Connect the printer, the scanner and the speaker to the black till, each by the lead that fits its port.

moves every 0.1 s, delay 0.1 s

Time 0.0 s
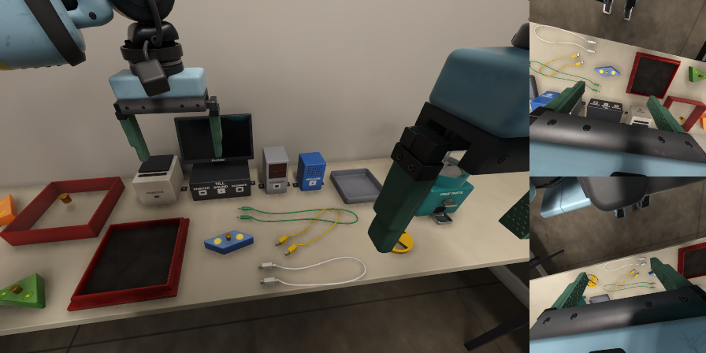C538 R536538278500600499401500489110e612503277 L464551328500600500401500488110e405509280

hold
B501499500
B503495500
B505491500
B507486500
B510481500
B513477500
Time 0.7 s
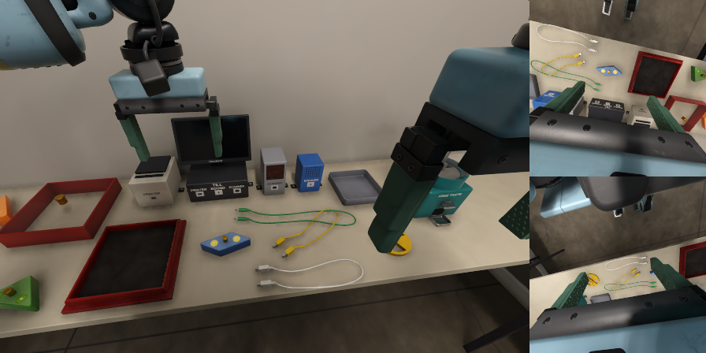C538 R536538278500600499401500489110e612503277 L464551328500600500401500488110e405509280

B515474500
B516471500
B518468501
B519466501
B520464500
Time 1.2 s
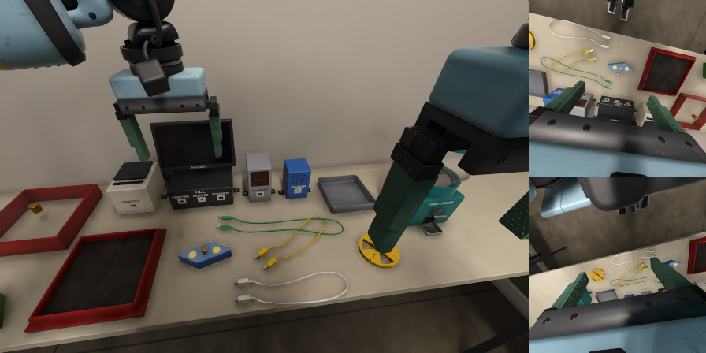C538 R536538278500600499401500489110e614503278 L464552328500600500401500488110e407509281

B520463500
B521462500
B521463500
B521463500
B520464501
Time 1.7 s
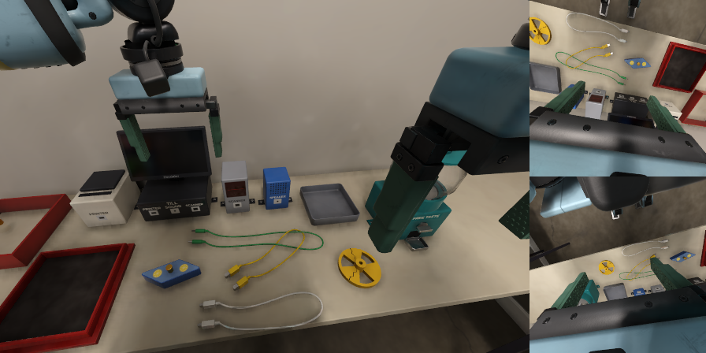C538 R536538278500600499401500489110e612503277 L464551328500600500401500488110e405509280

B518466501
B517469500
B516472500
B514475500
B512479500
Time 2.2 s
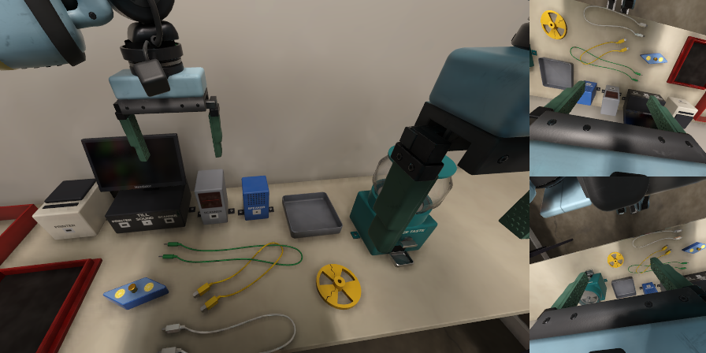C538 R536538278500600499401500489110e612503277 L464551328500600500401500488110e404509280

B510483500
B507487500
B504491500
hold
hold
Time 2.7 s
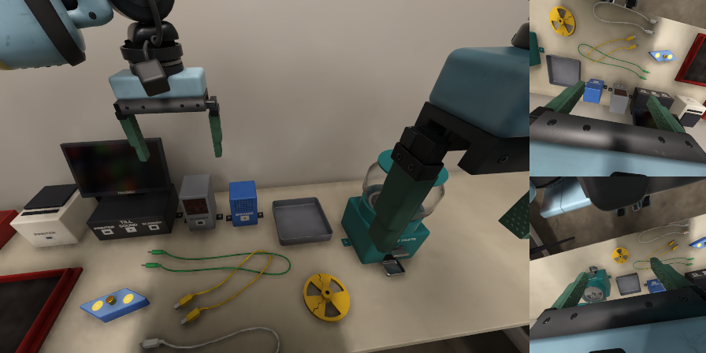C538 R536538278500600499401500489110e612503277 L464552328500600500401500488110e405509280

hold
hold
hold
hold
hold
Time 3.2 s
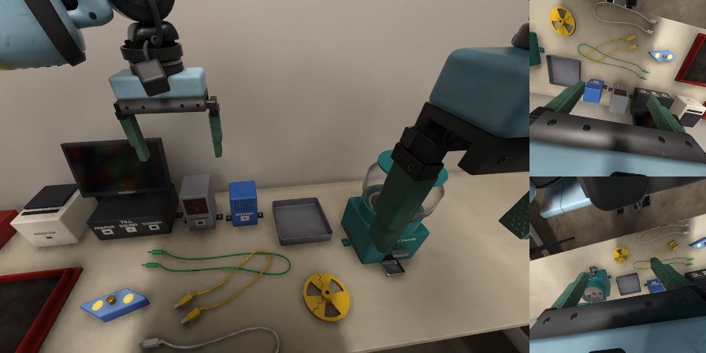C538 R536538278500600499401500489110e612503277 L464551328500600500401500488110e405509280

hold
R501508504501499500460 L496509502502496500460
R503519509502498500460 L492519504503491500460
R504531515503497500460 L486531506505485501460
R505540520505496501460e511521506 L481539509507480501460
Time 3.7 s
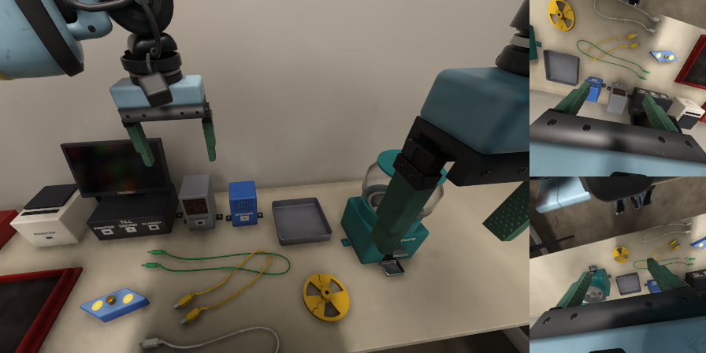C538 R537542279500600501401500488092e613505278 L462555329500600503402500482086e403510280

R506546522505495501460e512523505 L478545509508478502460
R506548523505495501467e512526506 L477547509508477502470
R506548523506495501500e512527506 L477547509508476503500
R507549523506495501500e510528505 L476548509508476504500
R506547523506495502500e511527503 L477546510508476505500
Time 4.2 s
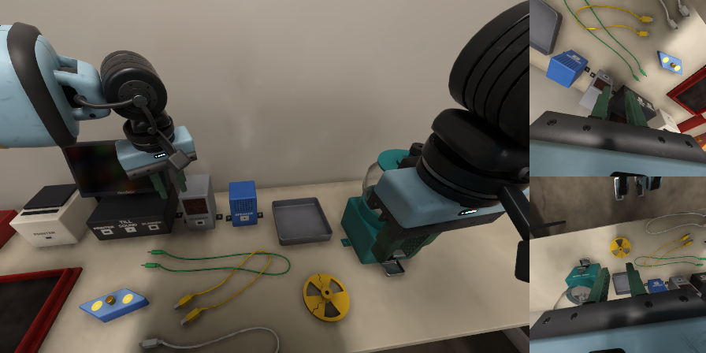C538 R540566291498600509402500479030e619518282 L451579333492599515417502444027e394517279

R506546522505495502500e510528502 L476549508506476505500e500511505
R505538519505496501500e508523501 L476546509507476506500e504515509
R504531516504497501500e506518500 L476546508506476507500e507519512
R503524512503498501500 L476547507505477507500
R502515508502498501500 L477542507505478507500
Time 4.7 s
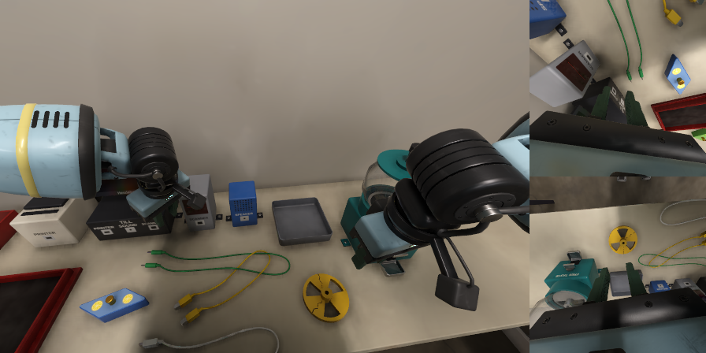C538 R543589302495598518404500471030e623531283 L437605338473594519449503414027e395526283

R501508504 L480537505504480506500
L484531504502484505500
L488523503501488504500
L493516502501492503500
L496508501501496502500
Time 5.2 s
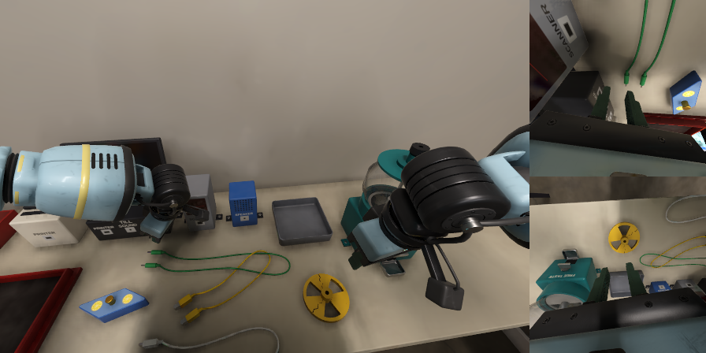C538 R543593305493598520405500469030e624534283 L428623340459590514478505403027e401536288

hold
hold
hold
hold
L496509497499498500500
L492518494497495500500e497515500
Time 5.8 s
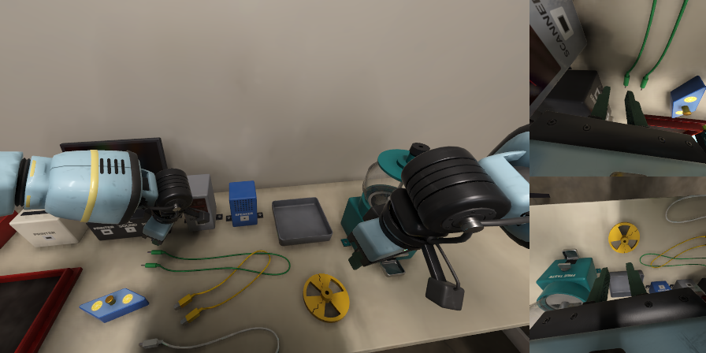C538 R543593305493598520405500469030e624534283 L427626341456589512483505402027e402538289

L489526493496494500500e496524500
L489527494497495500500e497523500
L491525496498497500500
L494517499
L498509500
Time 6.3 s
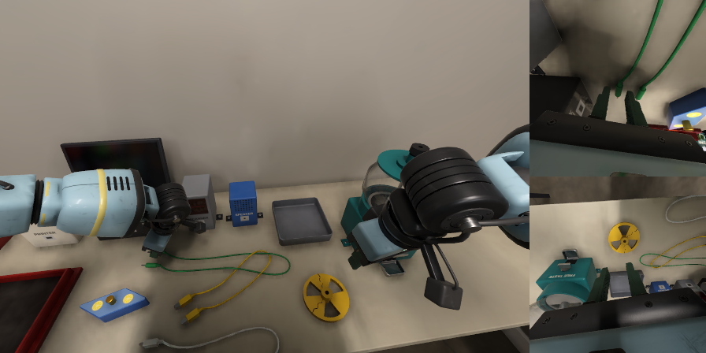C538 R543594305493598519405500469030e624534283 L422638338455589504491500400027e400548289

hold
hold
L499503500500500500473
hold
hold
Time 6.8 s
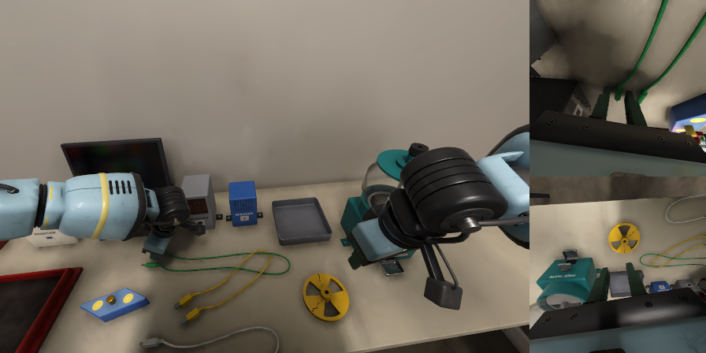C538 R543594305493598520405500469030e624534283 L421640338455589504491500400019e400549290

hold
hold
hold
L500495494
L501486487
L504475484500502500500
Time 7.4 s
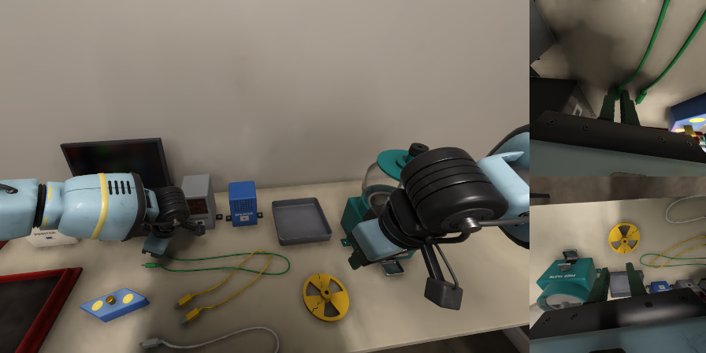C538 R543594305493598519405500469030e624534283 L421639337455589504491500400011e400548289

L509470483500505500500
L517467491500512500500
L525468500499519500500
L530474506499524501500
L532481509500525500500
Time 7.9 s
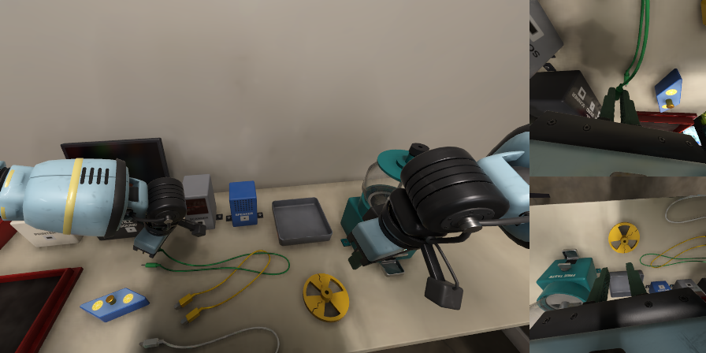C538 R543593305493598520405500469030e624534283 L428624332457589512474500403011e396538287

L532489510500526500500
L532494510500526500500e513493505
L533499510500526499500e514495506
L533500510500525499500
L534503509500525500500
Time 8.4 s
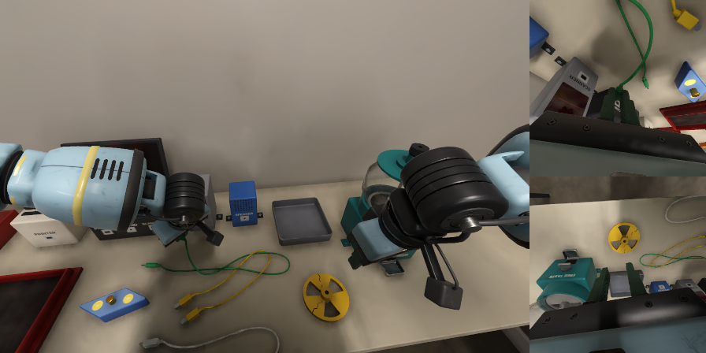C538 R543593305493598520405500469030e624534283 L446618337467589531432500427011e403533289

L534504509500526500500
L533507508500525499500
L532509508500524499500
L528510507500521500500
L523509505500518500500
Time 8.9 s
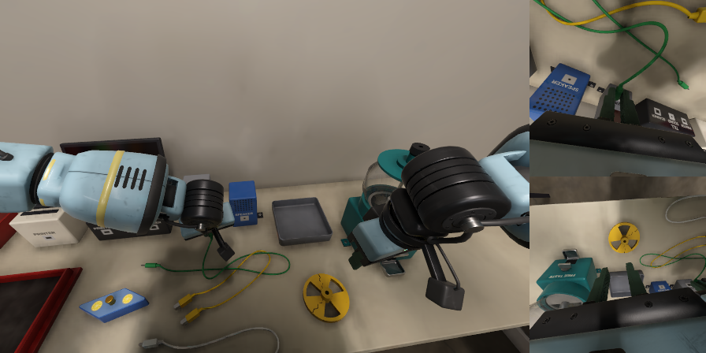C538 R543593305493598520405500469030e624534283 L464620341484589542406500465011e410535292

L516507504500513499500
L511506502500508499500
L506503501500504500500
hold
hold
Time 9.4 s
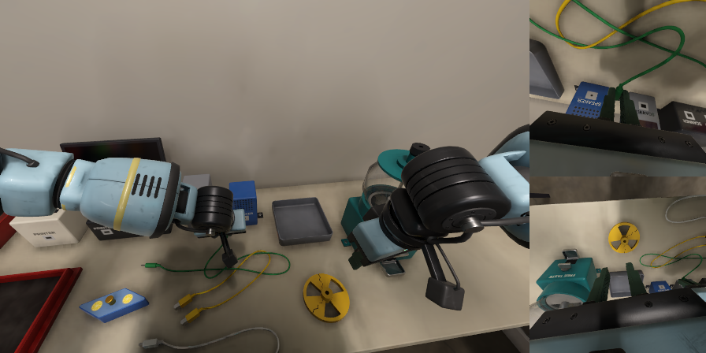C538 R543593305493598520405500469030e624534283 L472624343494589544401500486011e413537293

hold
hold
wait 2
L506504504
L512507508
L517510511
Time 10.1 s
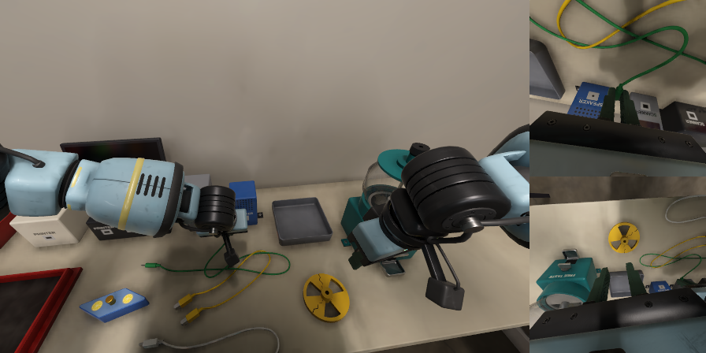C538 R543593305493598520405500469030e624534283 L473625344494589544401500486011e414538294

L520511513
L520512513501501500500
L518511513
L512507513
L505503511
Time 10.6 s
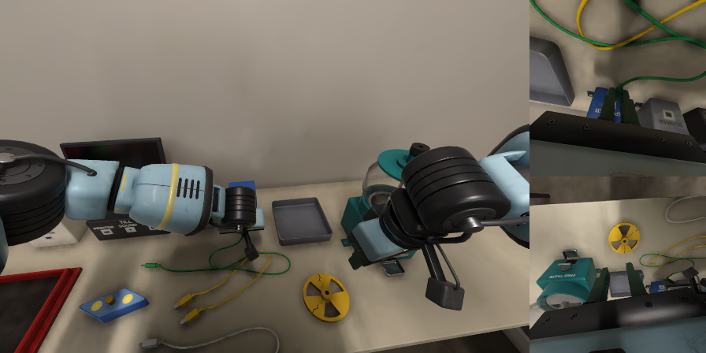C538 R543593305494598520405500469030e624534283 L483631351494589545401499487011e424544297

L501501507
L500500503500500499500
hold
hold
L500500502
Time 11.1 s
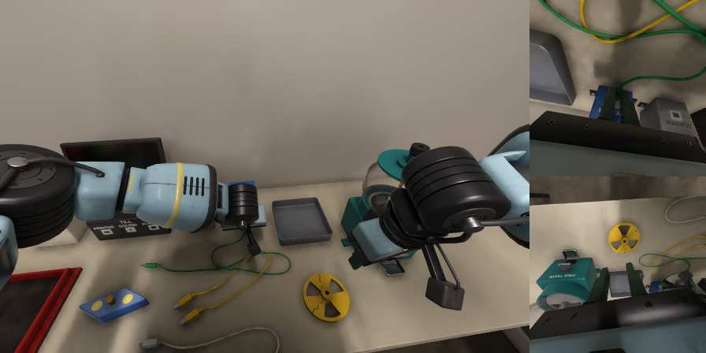C538 R543593305493598520405500469030e624534283 L484631354494589545401500487011e426546297

L499500505
L500501507
L500501508
L499500509
L498500514
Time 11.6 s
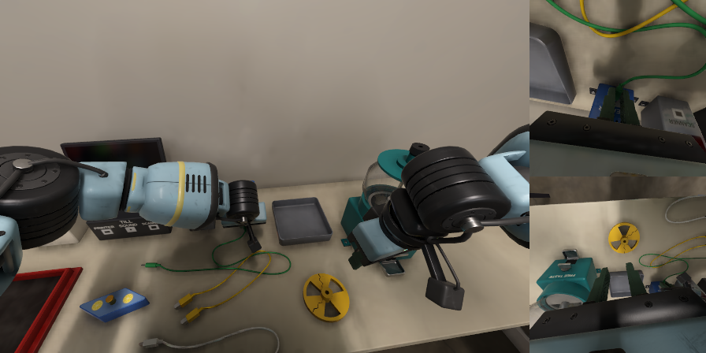C538 R543593305493598520405500469030e624534283 L483631357494589545401500487011e427547298

L498501514
L498501514
L498501513
hold
hold
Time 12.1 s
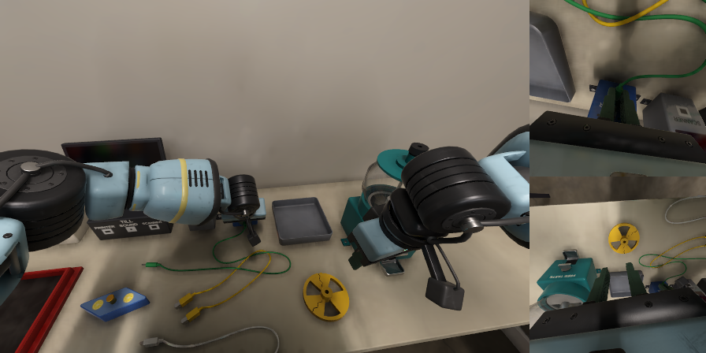C538 R543593305493598520405500469030e624534284 L483631360494590543401500487011e428548299

L499501504e501496500
L500501499
L500501498
hold
hold
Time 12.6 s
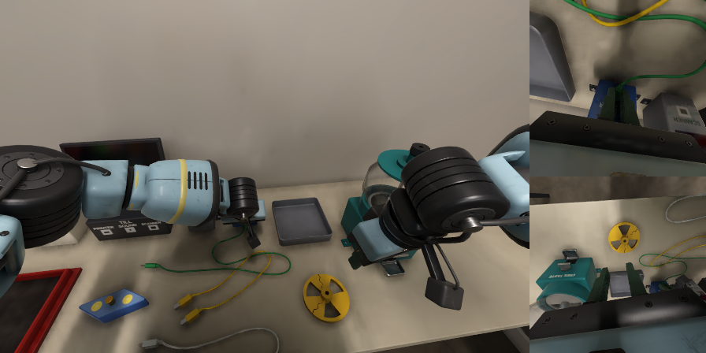C538 R543593305493598519405500469030e624534282 L483631359494589545401500487011e428546297

hold
L500500499500500500514
hold
hold
hold
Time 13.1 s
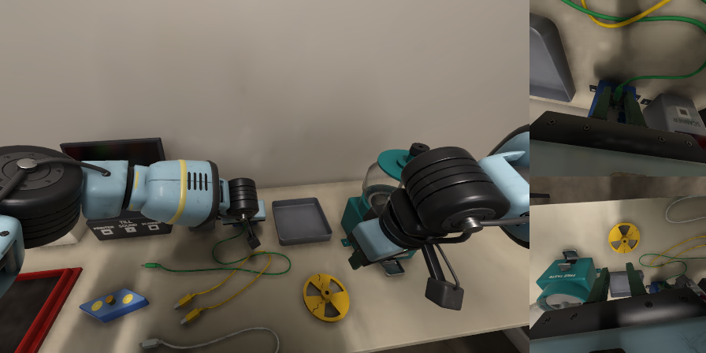C538 R543593305493598520405500469030e624534283 L483631359494589545401500487025e428547298

hold
R500500500
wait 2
L501492493
L501483485500499500500
L498474478500497501500
L492472475499493501500
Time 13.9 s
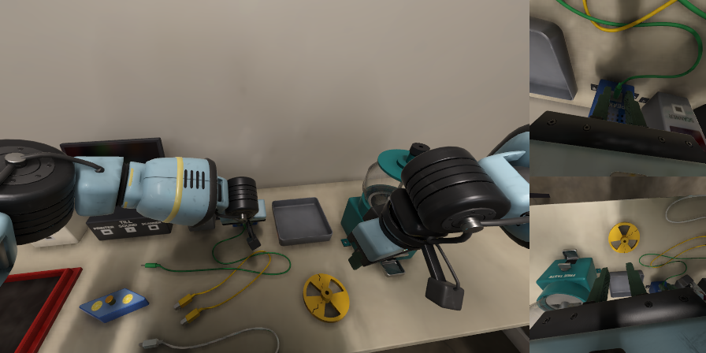C538 R543593305493598520405500469030e624534283 L483627355494589545401500486025e426543297

L480478478499485500500
L468487483500477500500
L462494487500474500500
L461497488500473500500
L462499487499473501500
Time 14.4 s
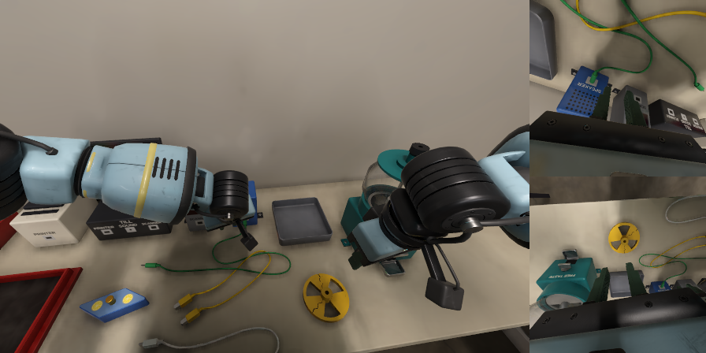C538 R543593305493598519405500469030e624534283 L473618346483589542408500461025e418535295

L462499486499473501500
L462500487500474500500e484495494
L462501487500474500500e484497494
L463502486500473501500
L463505486500473501500
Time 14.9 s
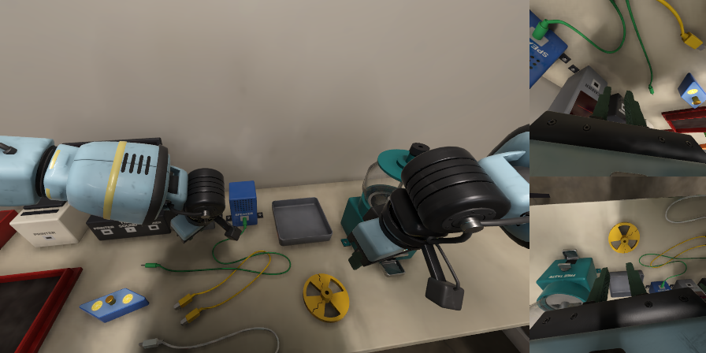C538 R543593305493598520405500469030e624534283 L451617338464589527442500419025e409533292

L464510486500474500500
L465514486499475500500
L469516488499478500500
L475516491500481500500
L482513493500486500500
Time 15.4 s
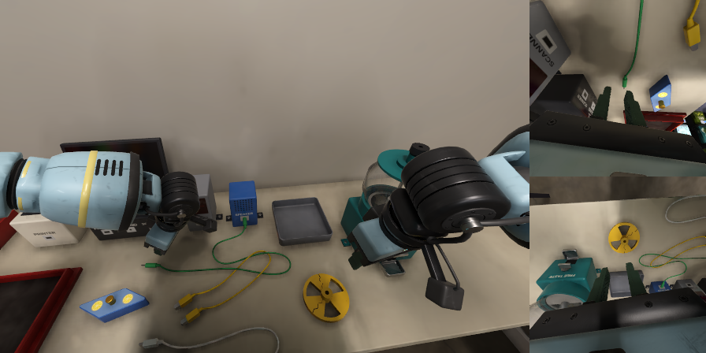C538 R543593305493598520405500469030e624534283 L433622331455589508481500402025e400538288

L488509495500491500500
L494505497
L499502499500499500500
hold
hold
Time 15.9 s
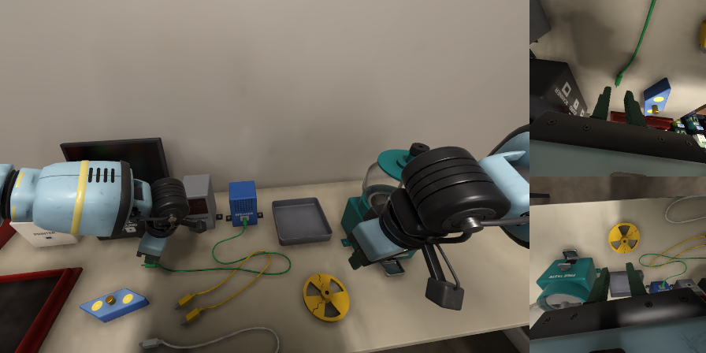C538 R543593305493598520405500469030e624534283 L426627328455589500500500400025e397541287

hold
L497508501
L494516501
L492523500
L492524499
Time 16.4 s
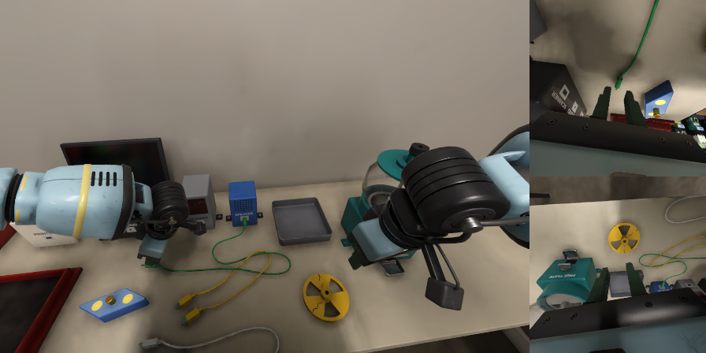C538 R543593305493598520405500469030e624534283 L425631328455589500500500400025e397543287

L493521499
L495514500e502505501
L497507500
hold
L500502500500500500475
